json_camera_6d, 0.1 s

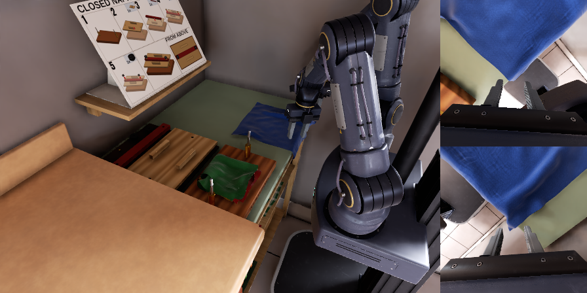R 390 -171 1233, -4 74 67, -41 -62 67, 40. L 279 -44 1067, -6 78 63, 98 -8 20, 40. Base. Camera 680, 1 -79 -61
{"right": {"position": [0.390, -0.171, 1.233], "rotation": [-0.911, 0.249, -0.330, -0.411, -0.621, 0.667], "gripper": 0.040}, "left": {"position": [0.279, -0.044, 1.067], "rotation": [-0.205, -0.625, 0.753, 0.977, -0.081, 0.198], "gripper": 0.040}, "base": [0.000, 0.000, 0.000]}

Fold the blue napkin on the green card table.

{"right": {"position": [0.365, -0.182, 1.241], "rotation": [-0.837, 0.345, -0.426, -0.547, -0.566, 0.617], "gripper": 0.040}, "left": {"position": [0.255, -0.056, 1.075], "rotation": [-0.053, -0.628, 0.776, 0.997, 0.004, 0.072], "gripper": 0.040}, "base": [0.000, 0.000, 0.000]}
